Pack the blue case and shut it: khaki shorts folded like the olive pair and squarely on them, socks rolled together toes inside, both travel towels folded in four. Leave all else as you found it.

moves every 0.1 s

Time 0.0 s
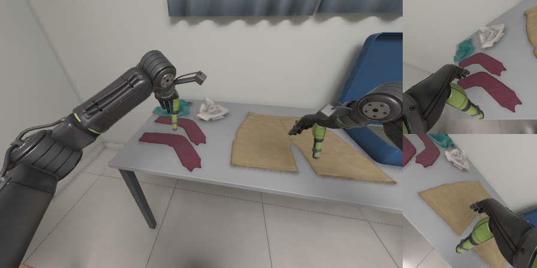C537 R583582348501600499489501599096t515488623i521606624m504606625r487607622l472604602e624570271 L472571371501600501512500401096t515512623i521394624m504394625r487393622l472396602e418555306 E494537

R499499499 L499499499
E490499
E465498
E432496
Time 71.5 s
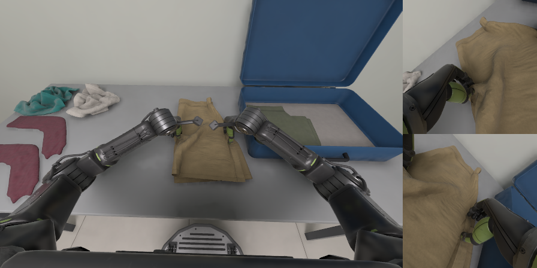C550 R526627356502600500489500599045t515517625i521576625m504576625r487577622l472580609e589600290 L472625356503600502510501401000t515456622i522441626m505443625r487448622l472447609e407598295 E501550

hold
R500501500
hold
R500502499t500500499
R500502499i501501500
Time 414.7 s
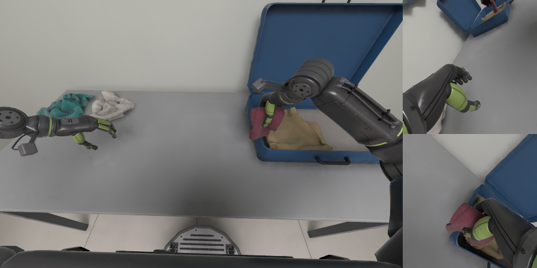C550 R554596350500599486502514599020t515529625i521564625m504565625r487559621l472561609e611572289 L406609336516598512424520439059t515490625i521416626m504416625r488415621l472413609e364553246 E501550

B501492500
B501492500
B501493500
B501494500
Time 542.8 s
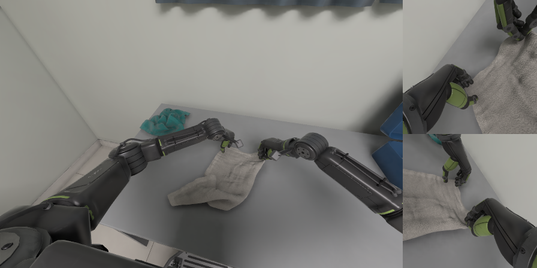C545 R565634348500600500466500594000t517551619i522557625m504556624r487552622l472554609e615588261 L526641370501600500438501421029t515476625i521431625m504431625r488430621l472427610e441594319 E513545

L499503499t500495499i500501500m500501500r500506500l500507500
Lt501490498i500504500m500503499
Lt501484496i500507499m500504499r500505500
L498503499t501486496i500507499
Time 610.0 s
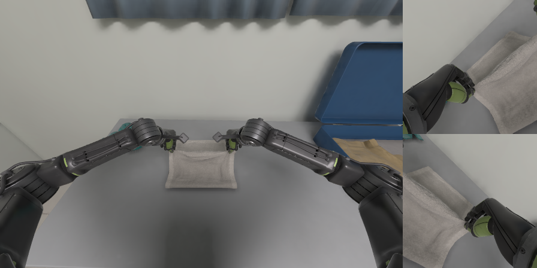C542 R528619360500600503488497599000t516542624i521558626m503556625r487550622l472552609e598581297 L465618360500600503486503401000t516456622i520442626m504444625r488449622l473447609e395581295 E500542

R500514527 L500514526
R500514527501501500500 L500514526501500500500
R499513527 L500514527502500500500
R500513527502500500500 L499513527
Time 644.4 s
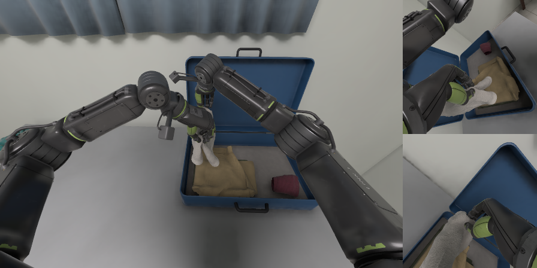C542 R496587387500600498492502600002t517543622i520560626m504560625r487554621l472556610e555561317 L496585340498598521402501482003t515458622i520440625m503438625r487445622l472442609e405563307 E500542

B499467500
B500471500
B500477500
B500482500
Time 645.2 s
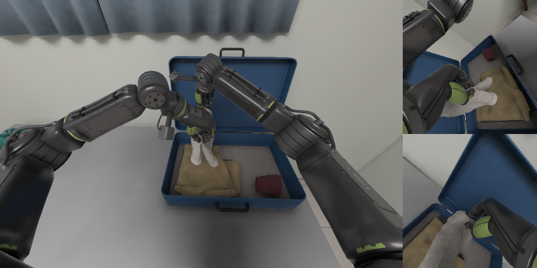C542 R496587387500600498492502600002t517543622i520560626m504560625r487554621l472556610e555561317 L496584340498598521402501482003t515458622i520440625m503438625r487445622l472442609e406563307 E500542

hold
hold
hold
hold
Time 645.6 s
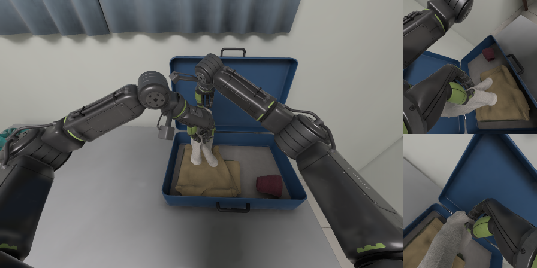C542 R496587387500600498492502600002t517543622i520560626m504560625r487554621l472556610e556561317 L496585340498598521402502482003t515458622i520440625m503438625r487445622l472442609e406563307 E500542

hold
hold
hold
hold
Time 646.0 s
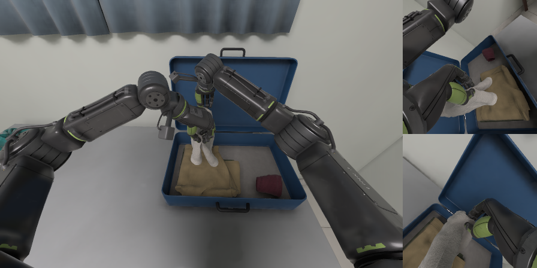C542 R496587387500600498492502600002t517543622i520560626m504560625r487554621l472556610e556561317 L496585340498598521402502482003t515458622i520440625m503438625r487445622l472442609e406563307 E500542

E496504
E480520
E458540
E446552
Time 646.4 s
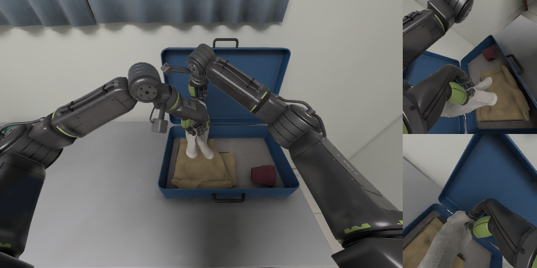C544 R490586387500600498488502599002t517543622i520560626m504560625r487554621l472556610e552560320 L492584341497598520403502478003t515458622i520440625m503438625r487445622l472442609e403563304 E498544

E455544
hold
hold
hold
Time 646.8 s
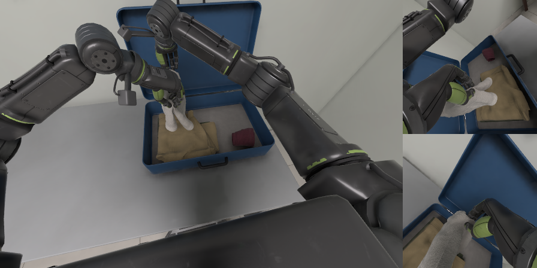C554 R463584386500600498471502596002t517543622i520560626m504560625r487554621l472556610e536557330 L473581340493598520408502461003t515458622i520440625m503438625r487445622l472442609e392560288 E487554

hold
hold
hold
hold
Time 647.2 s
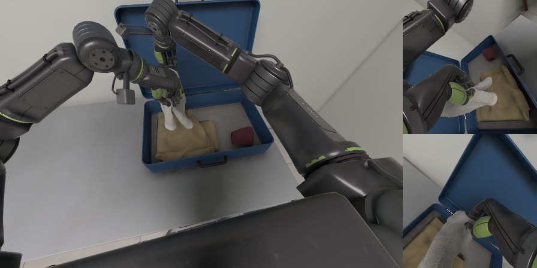C554 R462583385500600498470502595002t517543622i520560626m504560625r487554621l472556610e535557330 L472581340493598520408502460003t515458622i520440625m503438625r487445622l472442609e392560287 E487555

hold
hold
hold
hold
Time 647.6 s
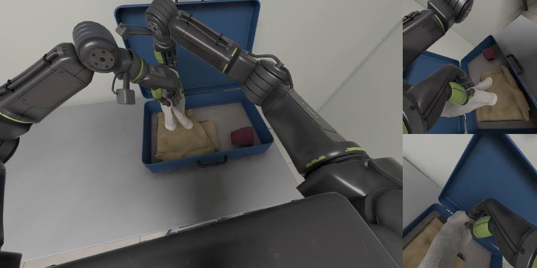C554 R462583385500600498470502595002t517543622i520560626m504560625r487554621l472556610e535557330 L472581340493598520408502460003t515458622i520440625m503438625r487445622l472442609e392560287 E487555

hold
hold
hold
hold
hold
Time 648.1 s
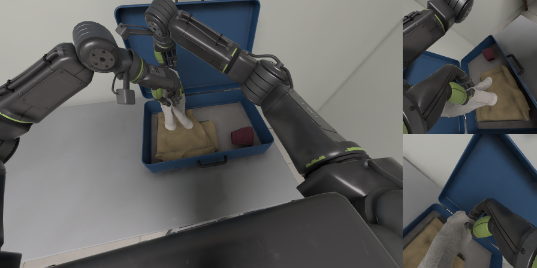C554 R462583385500600498470502595002t517543622i520560626m504560625r487554621l472556610e535557330 L472581340493598520408502460003t515458622i520440625m503438625r487445622l472442609e392560287 E487555

hold
hold
hold
R507500501 L506500501
R513501503 L513502503
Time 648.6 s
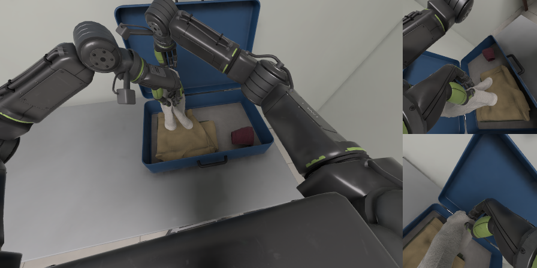C554 R463584386501600498470502595002t517543622i520560626m504560625r487554621l472556610e536557330 L473581340493598520408502460003t515458622i520440625m503438625r487445622l472442609e393560288 E487555

R521503505 L521504505
R525505506 L526506506
R528508507 L527508506
R527510507 L526510506
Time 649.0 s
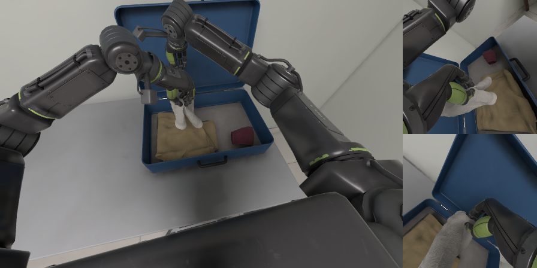C554 R472586389500600498470502595002t517543622i520560626m504560625r487554621l472556610e544561331 L482584343493598519408501460003t515458622i520440625m503438625r487445622l472442609e400561293 E487555

R526510506 L525512506
R524511505 L524513505
R524513505 L524513504
R524514505 L524514504
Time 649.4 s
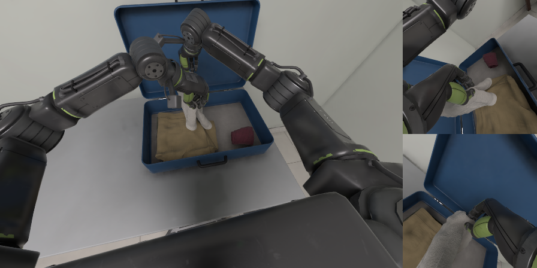C554 R483592392500600498470502595002t517543622i520560626m504560625r487554621l472556610e553565330 L493590346493598519408501460003t515458622i520440625m503438625r487445622l472442609e408564297 E487555

R523514504 L523515504
R522516503e518507497 L521517504
R516519503 L516519502501500499500
R510523501 L509522500501500498500
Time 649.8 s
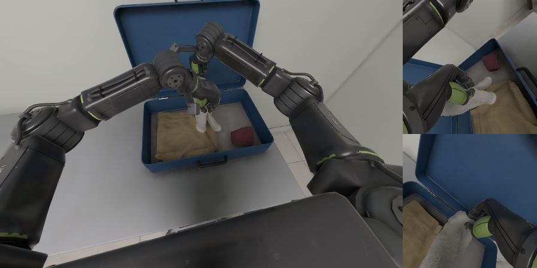C555 R492599394500600498470502595002t517543622i520560626m504560625r487554621l472556610e561568329 L501598348493598519408502460003t515458622i520440625m503438625r487445622l472442609e415567300 E487555

R499524499500500499500 L498523498501500496500
R489522497501500498500 L486522496502500494500e481518487
R479516494501500498500 L478516494502500493500
R474509492 L473510493502500494500
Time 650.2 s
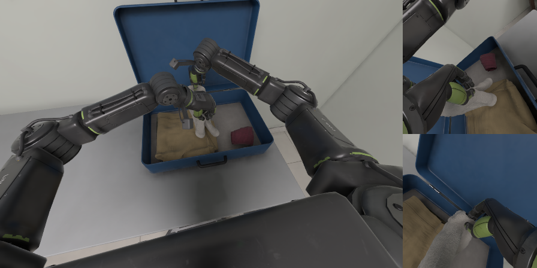C555 R489609393502600499470502595002t517543622i520560626m504560625r487554621l472556610e558573328 L498607347501598521409509460003t515458622i520440625m503438625r487445622l472442609e408575295 E487555

R472508492500500498500 L472509492501500494500
R474509493 L473509492501500493500
R474510493501500498500 L473510493502500493500
R475511493 L474511493502500493500
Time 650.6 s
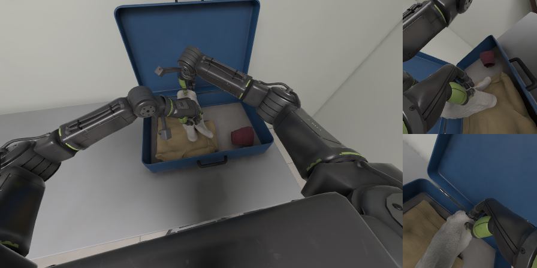C554 R477614390505600499470503595002t517543622i520560626m504560625r487554621l472556610e549575328 L486612345510597524410519461003t515457622i520440625m503438625r487445622l472442609e397581285 E487555

R475511493501500498500 L475512493501500492500
R475512493501500498500 L475513493501500492500l501501500
R476513493501500498500 L475515493502500492500
R477515493 L476516493502500492500
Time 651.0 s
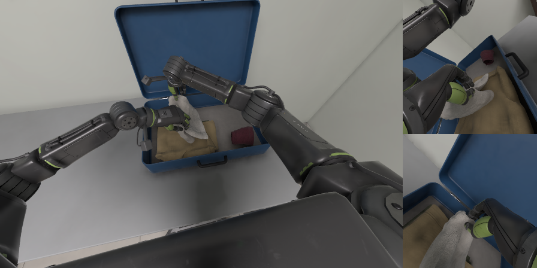C554 R468619388507600500470502595002t517543622i520560626m504560625r487554621l472556610e538576327 L477617342520595526413529461003t515457621i520440625m503438626r487445622l472443609e387585273 E487555

R477516493501500498500 L477516493502500492500
R478516494501500498500e471499495 L477516494502500493500
R478515494e473498494 L477516494501500493500
R478515494500500499500e472497492 L477516494501500493500
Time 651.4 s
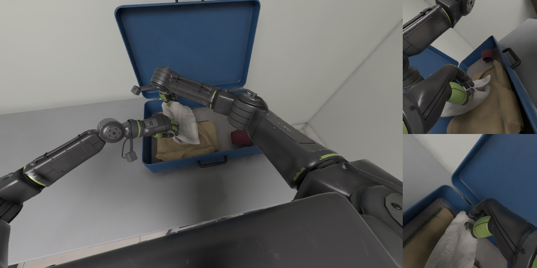C554 R457627386510599501470502595002t517543622i520560626m504560625r487554621l472556610e528576325 L466625340532590528417541462003t515457621i520440625m503438626r487445622l473443609e382589262 E487555

R478516493500500498500t502524488e469495490 L478517494502500494500
R479515494e468493490 L479515494502500495500
R483511495501500499500e473493490 L483512495501500495500
R489507496 L488509496501500496500
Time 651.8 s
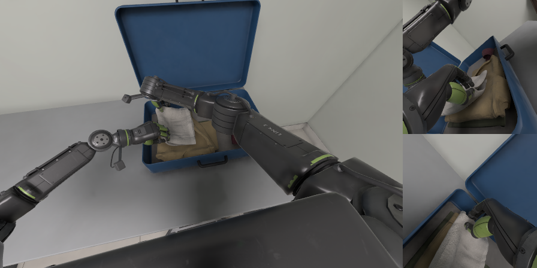C554 R448634384513599501470503595002t517543622i520560626m504560625r487554621l472556610e516574321 L457631338540587530421549463003t515457621i520440625m503438626r487445622l473443609e381594252 E487555

R495503498 L495504498
L500500499
R502499499
L501499499
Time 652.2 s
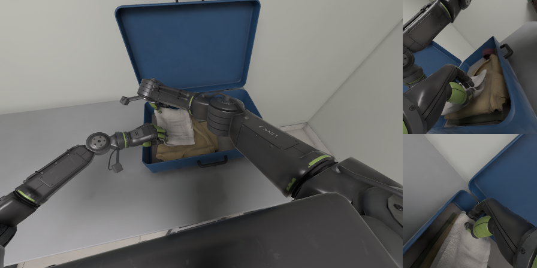C554 R446635383513599501470503595002t517543622i520560626m504560625r487554621l472556610e513574319 L456633338541586531422551463002t515456621i520440625m503438626r487445622l473443609e381595251 E487555

hold
hold
hold
R506495500 L506495500500500502500
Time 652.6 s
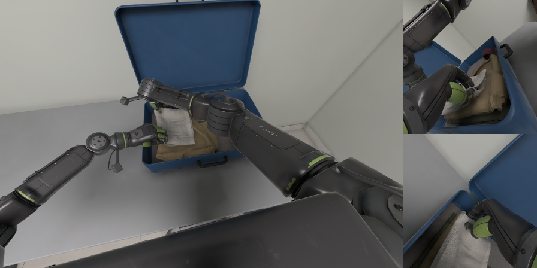C554 R446635383513599501470503595002t517543622i520560626m504560625r487554621l472556610e513574319 L455633337541586531422551463002t515456621i520440625m503438626r487445622l473443609e381595251 E487555

R511490501500501501500 L512491502499500504500
R518485503500501502500e522494512 L519486503499500507500e498483521
R523482504499500502500e529492514 L523482504498500508500e499479527
R525482504499500502500 L525481505498500508500e503481528
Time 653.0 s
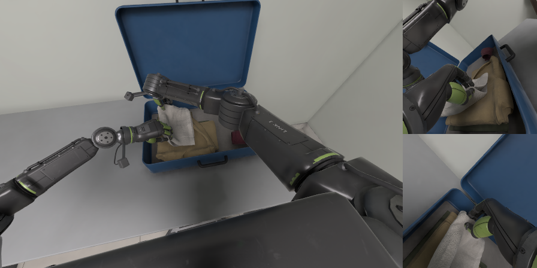C554 R452630385511599501470502595002t517543622i520560626m504560625r487554621l472556610e523572324 L462628339534590529418543462003t515457621i520440625m503438626r487445622l473443609e380588258 E487555

R525483503499500502500 L526482505498500509500
R524483504500500502500 L526483504498500509500
R525484504499500502500 L526484504498500509500
R526485505499500502500 L526484505498500509500i500517494
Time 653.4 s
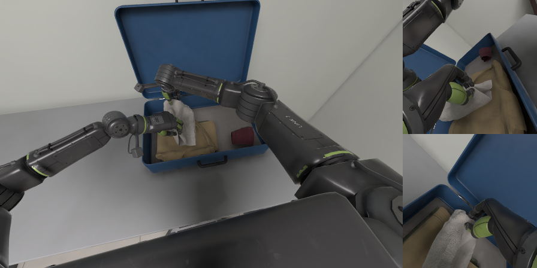C554 R462623387508600500470502595002t517543622i520561626m504560625r487554621l472556610e535571328 L472622341522594526413531461003t515457621i520440625m503438626r487445622l473443609e384583270 E487555

R526485505499500503500 L527484505498500510500
R526486505 L527486505498500510500
R527487505500500502500 L527487505498500510500t503477489m501510496r500501500
R527489505500500503500 L528488505498500510500
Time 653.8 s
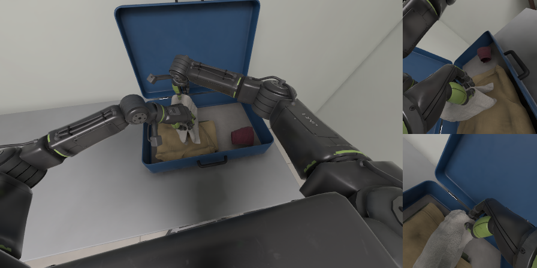C554 R473618389504600499470502595002t517543622i520561626m504560625r487554621l472556610e547570330 L482616344507597523409516461003t516458622i522441625m504439625r487445622l473443609e394579283 E487555

R527491505499500503500e525495501 L529490505498500509500
R528493505 L529492505499500507500m501510496l500501500
R528494505 L528494505499500505500
R527495505500500501500 L528495505499500503500e529492518
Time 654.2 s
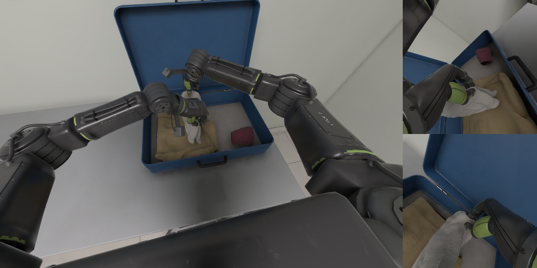C554 R485615392502600499470502595002t517543622i520561626m504560625r487554621l472556610e558568330 L494613346497598520408505460003t516458622i522441625m504439625r487446622l473444609e406575294 E487555

R527495506 L528496506500500503500e528491516
R527495505 L527496505500500502500
R527495505 L527494505500500502500
R526494505 L527494505
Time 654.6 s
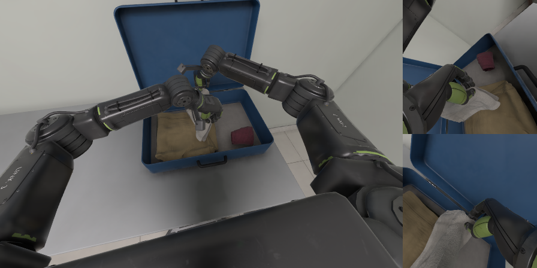C555 R496613395501600499470502595002t517543622i520561626m504560625r487554621l472556610e567568328 L506611349493598519408501460003t516458622i522441625m504439625r487446622l473444609e418572300 E487555

R526493505 L526493505
R525489505 L524490504
R521485504 L521485503
R513479501 L514479502
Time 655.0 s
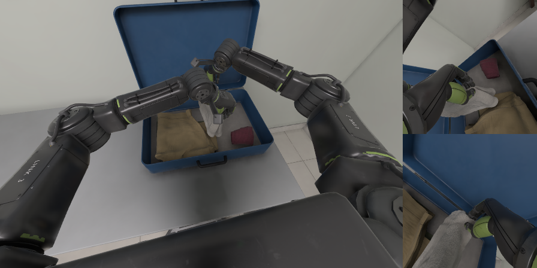C555 R506610397501600498470502595002t517543622i520561626m504560625r487554621l472556610e574566326 L515609351492598519408501460003t516458622i522441625m504439625r487446622l473444609e429569303 E487555

R506473500500500500500 L506473501
R501470499 L500470499
R497471498e497485503 L497470498
R491473496e493486504 L492473497
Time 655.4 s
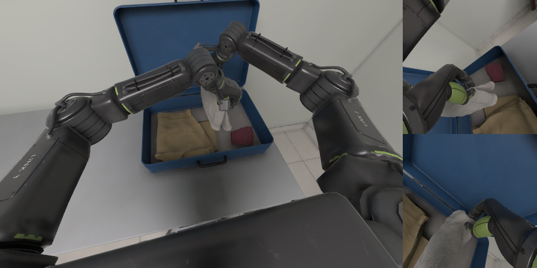C555 R508598398500600498470502595002t517543622i520561626m504560625r487554621l472556610e574561327 L518596352493598519408501460003t516458622i522441625m504439625r487446622l473444609e431563305 E487555

R487475496e490488504 L487476496
R486481496 L485482496
R488487496 L488487496
R494492497 L493493498
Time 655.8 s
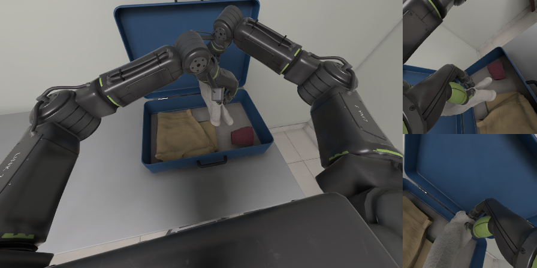C554 R503590396501600498470502595002t517543622i520561626m504560625r487554621l472556610e571557329 L513588351493598520408501460003t516458622i522441625m504439625r487446622l473444609e427559304 E487555

R498497498 L498497498
hold
hold
hold
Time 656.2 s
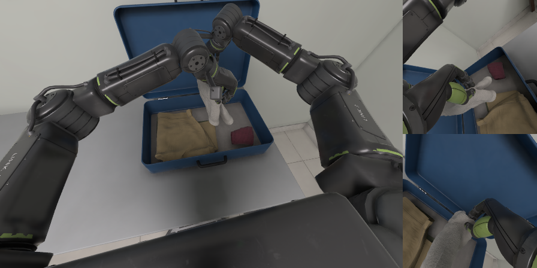C555 R503590396500600498470502596002t517543622i520561626m504560625r487554621l472556610e570556329 L513588351493598519408501460003t516458622i522441625m504439625r487446622l473444609e426559304 E487555

hold
R498498498 L498499498
R497498498 L498499498
L498499498
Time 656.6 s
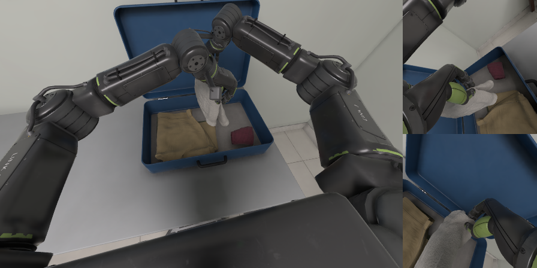C555 R503590396501600498470502595002t517543622i520561626m504560625r487554621l472556610e570556329 L512588351493598519408501460003t516458622i522441625m504439625r487446622l473444609e426559304 E487555

R499499498
hold
hold
hold
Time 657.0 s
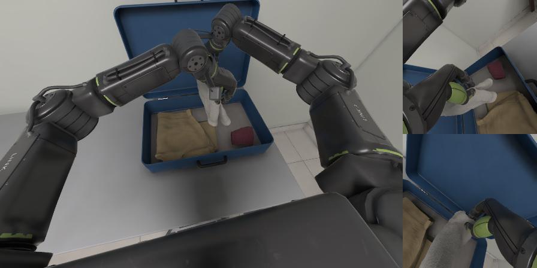C555 R503590396501600498470502596002t517543622i520561626m504560625r487554621l472556610e570557329 L512588350493598519408501460003t516458622i522441625m504439625r487446622l473444609e426559304 E487555

hold
hold
hold
hold
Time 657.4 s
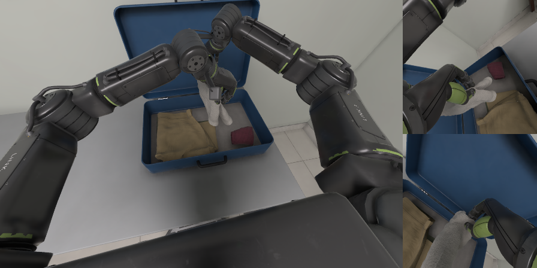C555 R503590396501600498470502595002t517543622i520561626m504560625r487554621l472556610e570557329 L512588351493598519408501460003t516458622i522441625m504439625r487446622l473444609e426559304 E487555

hold
hold
hold
hold
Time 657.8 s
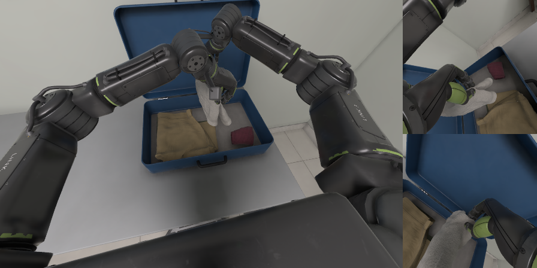C555 R503590396501600498470502595002t517543622i520561626m504560625r487554621l472556610e570557329 L512588351493598519408501460003t516458622i522441625m504439625r487446622l473444609e426559304 E487555

hold
hold
hold
hold
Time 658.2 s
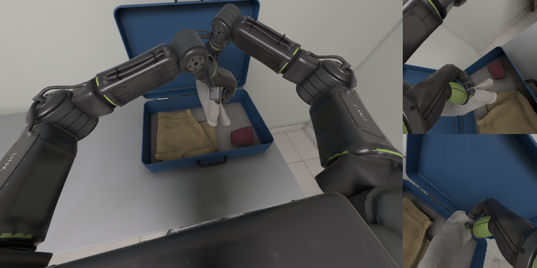C555 R503590396501600498470502595002t517543622i520561626m504560625r487554621l472556610e570557329 L512588351493598519408501460003t516458622i522441625m504439625r487446622l473444609e426559304 E487555

hold
hold
hold
hold
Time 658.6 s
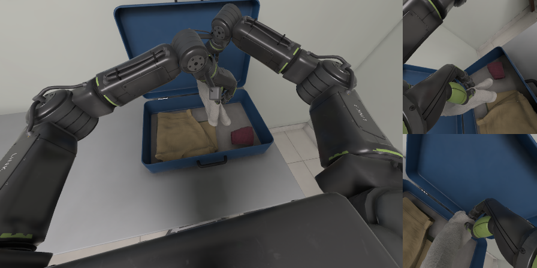C555 R503590396501600498470502595002t517543622i520561626m504560625r487554621l472556610e570557329 L512588351493598519408501460003t516458622i522441625m504439625r487446622l473444609e426559304 E487555

hold
hold
hold
hold
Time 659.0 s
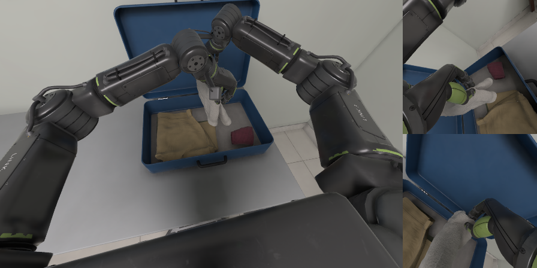C555 R503590396501600498470502595002t517543622i520561626m504560625r487554621l472556610e570557329 L512588351493598519408501460003t516458622i522441625m504439625r487446622l473444609e426559304 E487555

hold
hold
hold
hold
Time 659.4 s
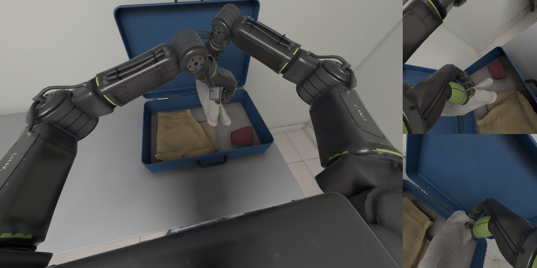C555 R503590396501600498470502595002t517543622i520561626m504560625r487554621l472556610e570557329 L512588351493598519408501460003t516458622i522441625m504439625r487446622l473444609e426559304 E487555

hold
hold
hold
hold
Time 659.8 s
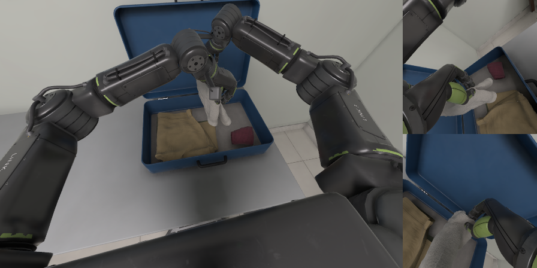C555 R503590396501600498470502595002t517543622i520561626m504560625r487554621l472556610e570557329 L512588351493598519408501460003t516458622i522441625m504439625r487446622l473444609e426559304 E487555

hold
hold
hold
hold
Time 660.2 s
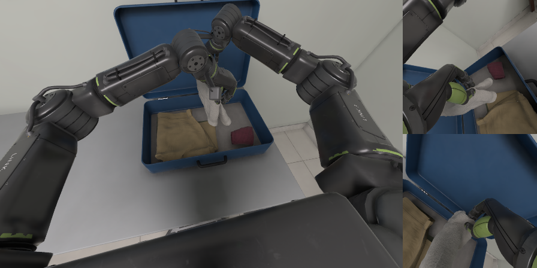C555 R503590396501600498470502595002t517543622i520561626m504560625r487554621l472556610e570557329 L512588351493598519408501460003t516458622i522441625m504439625r487446622l473444609e426559304 E487555

hold
hold
hold
hold
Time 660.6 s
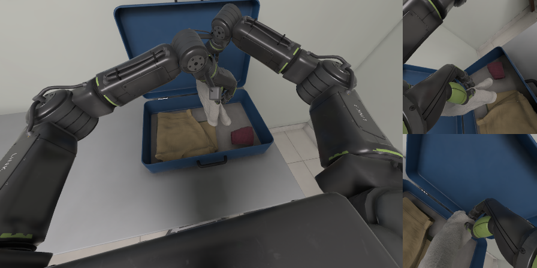C555 R503590396501600498470502595002t517543622i520561626m504560625r487554621l472556610e570557329 L512588351493598519408501460003t516458622i522441625m504439625r487446622l473444609e426559304 E487555

hold
hold
hold
hold
